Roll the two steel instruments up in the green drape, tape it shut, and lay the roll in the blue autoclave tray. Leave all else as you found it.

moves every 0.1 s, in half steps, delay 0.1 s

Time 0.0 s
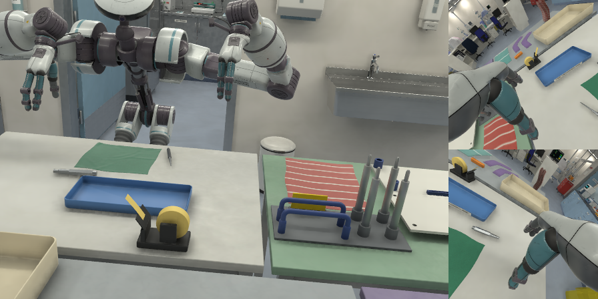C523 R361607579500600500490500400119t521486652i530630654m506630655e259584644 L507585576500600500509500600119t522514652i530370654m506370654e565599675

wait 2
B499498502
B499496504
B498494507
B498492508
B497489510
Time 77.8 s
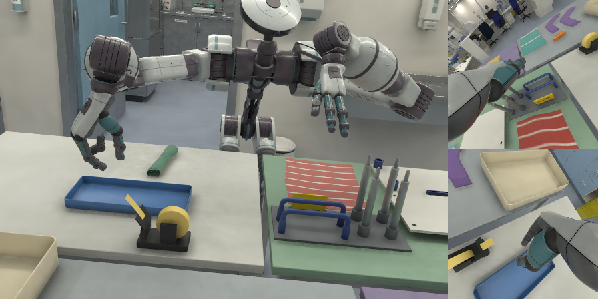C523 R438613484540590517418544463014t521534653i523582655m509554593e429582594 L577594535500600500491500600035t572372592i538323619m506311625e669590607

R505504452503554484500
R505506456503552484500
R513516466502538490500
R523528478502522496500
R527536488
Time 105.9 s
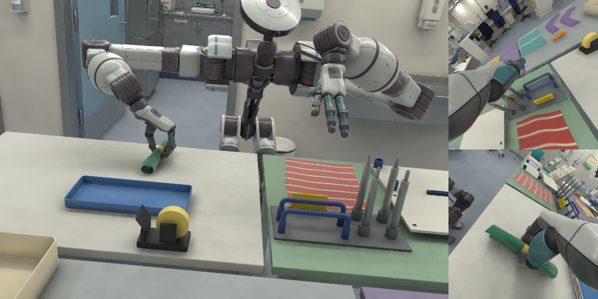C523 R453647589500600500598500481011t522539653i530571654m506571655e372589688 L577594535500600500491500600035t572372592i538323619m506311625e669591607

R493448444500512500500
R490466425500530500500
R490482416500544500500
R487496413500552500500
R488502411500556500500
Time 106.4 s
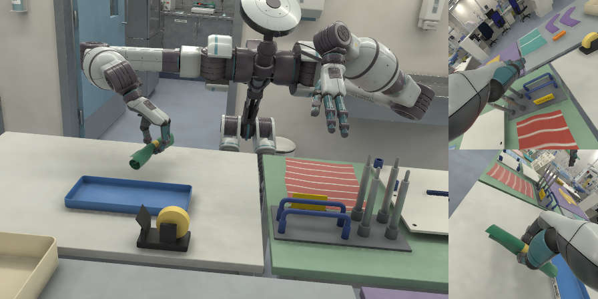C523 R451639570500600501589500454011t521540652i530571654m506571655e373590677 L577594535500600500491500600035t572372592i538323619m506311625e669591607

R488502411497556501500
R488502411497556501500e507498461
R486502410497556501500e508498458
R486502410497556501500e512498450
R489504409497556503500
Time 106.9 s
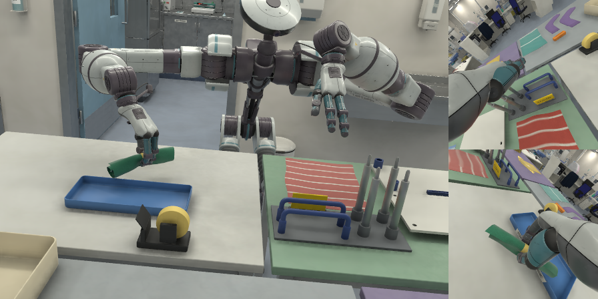C523 R447640546501600502554501416011t521540652i530571654m506571655e375591665 L577595535500600500491500600035t572372592i538323619m506311625e669591607

R489502409497556503500
R488502411497556503500
R486500410497556503500
R486502410497556503500
R492502432497542503500
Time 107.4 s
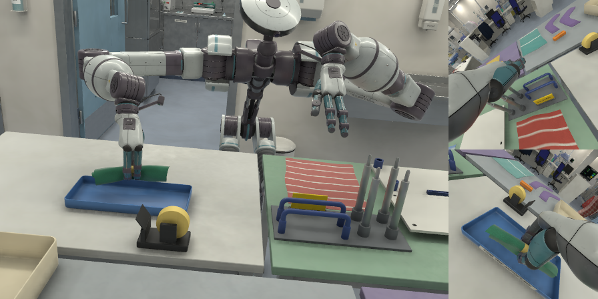C523 R444641522501600501505501400011t521540652i530571654m506571655e382592647 L577594535500600500491500600035t572372592i538323619m506311625e669591607

R497502468497520503500
hold
hold
Rt501510498
hold
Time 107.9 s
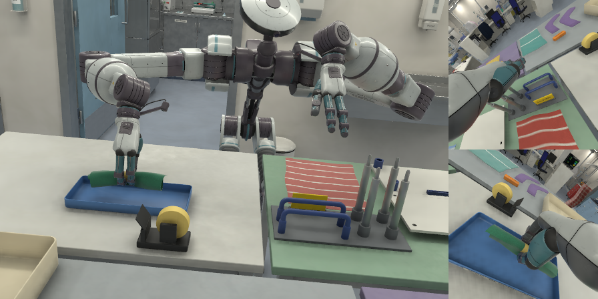C523 R443641518500600500496500400010t521540652i530571654m506571654e384592643 L577594535500600500491500600035t572372592i538323619m506311625e669591607

hold
Rm500495498
Ri500493498
R499502502
R500520500t501511497e500498500
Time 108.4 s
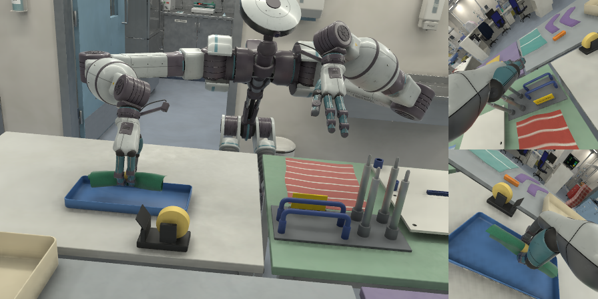C523 R443642518500600500497500400010t521540653i530571654m505571654e384592643 L577594535500600500491500600035t572372592i538323619m506311625e669591607

R500540500m501495498e499502502
R500544500
R500538500
R500528500
R500520500
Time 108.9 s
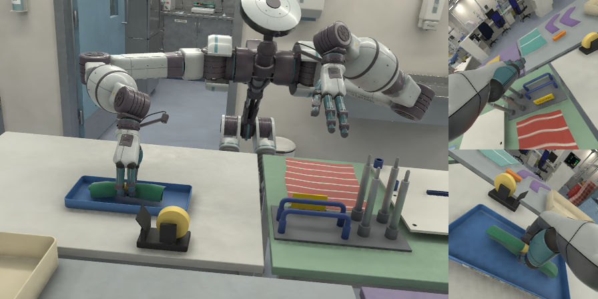C523 R443651518500600500497500400010t521540653i530571654m506571655e384594643 L577595535500600500491500600035t572372592i538323619m506311625e669591607

R500512500
Rt501508498i500495498
Rt501504499i500498499m500497499
hold
hold
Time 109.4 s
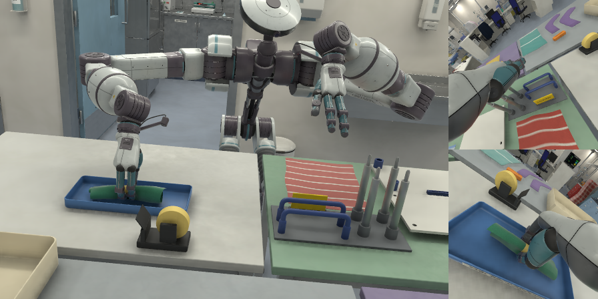C523 R443653518500600500497500400010t522540652i530570654m506571655e384594643 L577594535500600500491500600035t572372592i538323619m506311625e669591607

hold
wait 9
Rt500501500i500501500m500501500
Rt500491501i500513502m500513501
Rt500482501i500523501m500520500
R500502500t500481500i500522500m500516499
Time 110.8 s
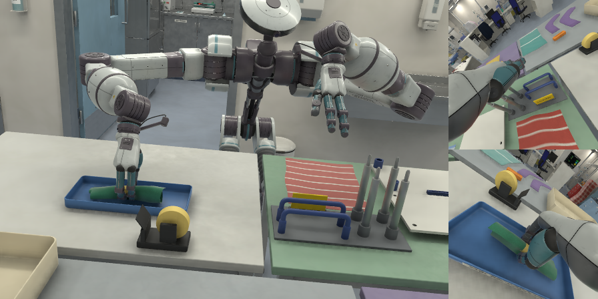C523 R443653518500600500497500400022t522536653i530578655m506578655e384594643 L577594535500600500491500600035t572372592i538323619m506311625e669591607

Rt500487500m500514499
hold
hold
hold
hold
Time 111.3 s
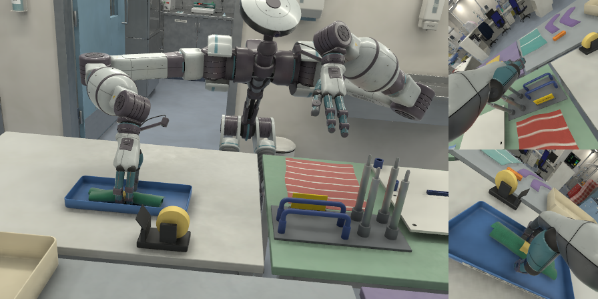C523 R443653518500600500497500400056t521519653i530596655m506596654e384594644 L577594535500600500491500600035t572372592i538323619m506311625e669591607

hold
R500484500
R500464500
R500448500
R501446503
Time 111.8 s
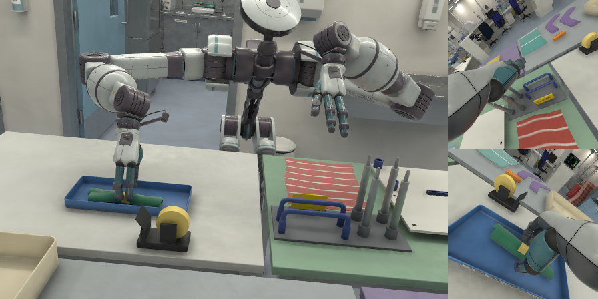C523 R443646518500600499497499400056t521519653i530596654m506596654e384593644 L577594535500600500491500600035t572372592i538323619m506311625e669591607

R499442511e498480504
R499438522
R498432532
R498428539503500499500
R496426542
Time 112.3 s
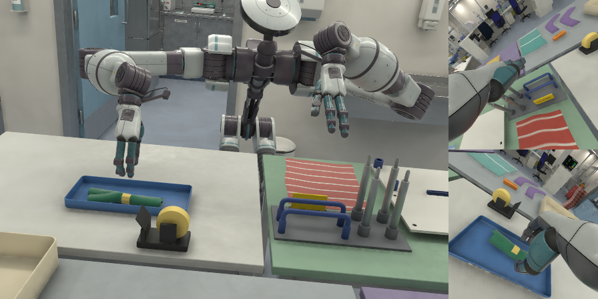C523 R443629524500600500496500400056t521519653i530596654m506596654e382589648 L577595535500600500491500600035t572372592i538323619m506311625e669590607

R497426540
R499448530
R499476513
hold
hold
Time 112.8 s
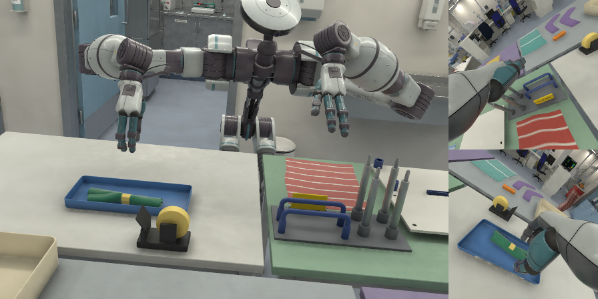C523 R443618530500600500496500400056t521519653i530596654m506596654e380587651 L577594535500600500491500600035t572372592i538323619m506311625e669590607

hold
hold
hold
hold
hold
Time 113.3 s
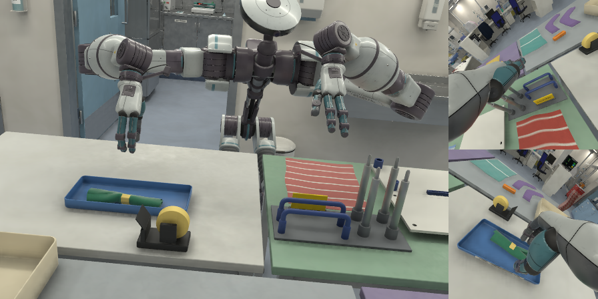C523 R443618530500600500496500400056t521519653i530596654m506596654e380587651 L577594535500600500491500600035t572372592i538323619m506311625e669590607

hold
hold
hold
hold
hold
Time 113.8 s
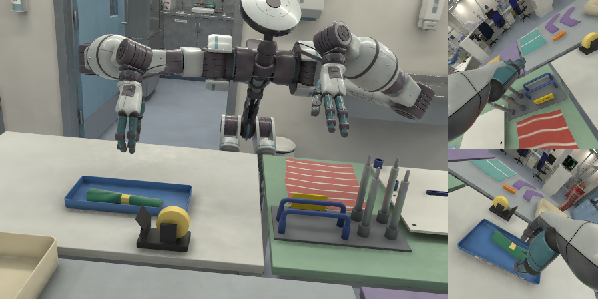C523 R443618530500600500496500400056t521519653i530596654m506596654e380587651 L577594535500600500491500600035t572372592i538323619m506311625e669590607

hold
hold
hold
hold
hold
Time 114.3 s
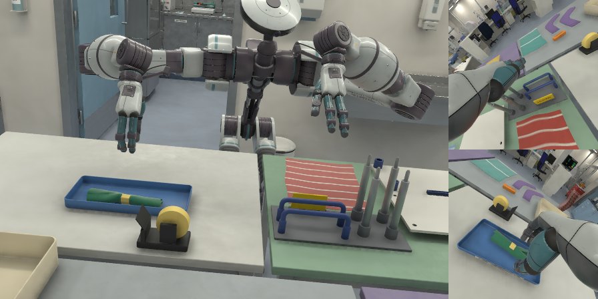C523 R443618530500600500496500400056t521519653i530596654m506596654e380587651 L577595535500600500491500600035t572372592i538323619m506311625e669590607

done
